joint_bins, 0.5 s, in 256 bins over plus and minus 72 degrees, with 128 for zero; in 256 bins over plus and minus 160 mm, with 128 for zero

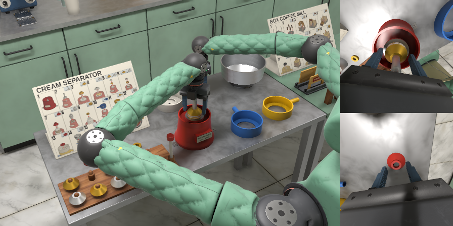R joints 104 20 -112 64 -71 80 -53, 992 -108 51, 0 0 -100, 100 5 0, 50. L joints 100 39 -87 110 -81 95 20, 713 96 146, 0 0 -100, -78 -63 0, 70. Torso joints 462. Base. Camera -319 736 1046, 71 -36 -60, -48 -88 -3

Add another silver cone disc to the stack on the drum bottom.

128 128 128 128 128 128 128 117 133 129 132 126 133 134 126 163 128 128 128 128
